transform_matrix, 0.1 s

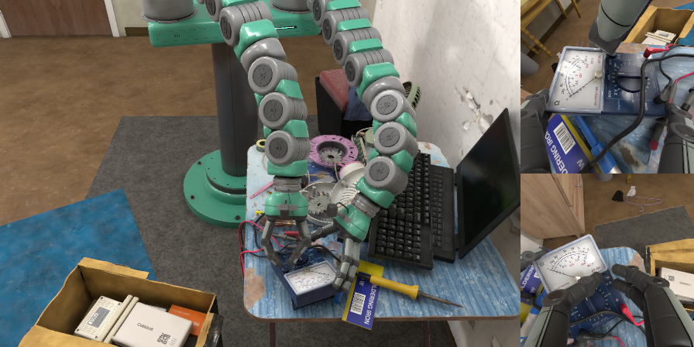R 916 -14 92, 56 -13 -82, -24 -97 -1, 12, tips 0 -15 145, 12 14 147, -12 14 147. L 915 74 51, 32 -63 -71, -95 -17 -27, 126, tips 0 86 139, 12 -82 142, -12 -83 141. Camera 1451 -160 808, -75 13 -65, 18 98 -1
right matrix: 0.791 -0.241 0.562 0.916 -0.204 -0.970 -0.130 -0.014 0.577 -0.012 -0.817 0.092; gripper: 0.012; thumb: 0.000 -0.015 0.145; index: 0.012 0.014 0.147; middle: -0.012 0.014 0.147
left matrix: -0.052 -0.946 0.319 0.915 -0.757 -0.171 -0.630 0.074 0.651 -0.275 -0.708 0.051; gripper: 0.126; thumb: 0.000 0.086 0.139; index: 0.012 -0.082 0.142; middle: -0.012 -0.083 0.141

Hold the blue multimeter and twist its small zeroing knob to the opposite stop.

right matrix: 0.791 -0.242 0.562 0.918 -0.204 -0.970 -0.130 -0.013 0.577 -0.012 -0.817 0.084; gripper: 0.005; thumb: 0.000 -0.011 0.145; index: 0.012 0.010 0.147; middle: -0.012 0.010 0.147
left matrix: -0.055 -0.945 0.322 0.915 -0.758 -0.171 -0.630 0.074 0.650 -0.279 -0.707 0.050; thumb: 0.000 0.061 0.149; index: 0.012 -0.063 0.149; middle: -0.012 -0.063 0.149
